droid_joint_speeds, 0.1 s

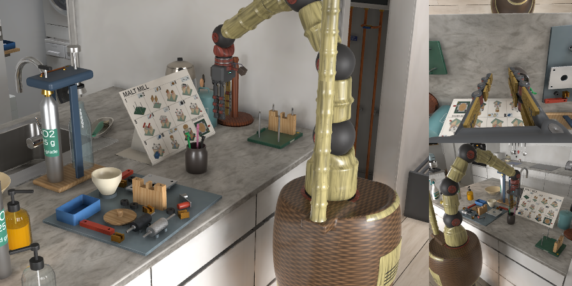R joints 14 3 24 95 0 57 -18, 543 -130 223, 1 -1 -100, -7 100 -1, 38. Torso joints 254. Base. Camera -794 1714 990, 56 -75 -36, -80 -60 0

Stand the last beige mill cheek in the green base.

[-0.56, -0.09, 0.02, 0.10, -0.04, -0.01, 0.55, 0.71, 0.000, 0.000, 0.000, 0.00]
